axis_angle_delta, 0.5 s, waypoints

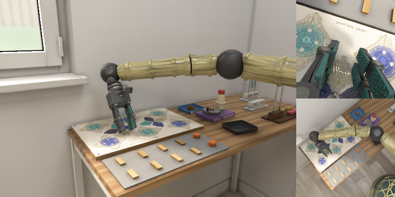R 887 -76 51, -51 24 -83, 43 90 -1, 35. Base. Camera 388 571 390, 51 -82 -27, -85 -53 0

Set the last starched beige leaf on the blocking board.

position: 0.0 0.1 -0.7; gripper: 3.1
base: 0.0 0.0 0.0
